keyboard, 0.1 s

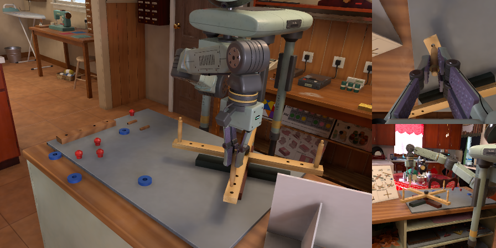R 133 376 644, 0 100 0, -75 0 66, 11. Base. Camera 556, 2 41 91, 100 -4 0

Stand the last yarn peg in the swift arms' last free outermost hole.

> d1 f2 x11
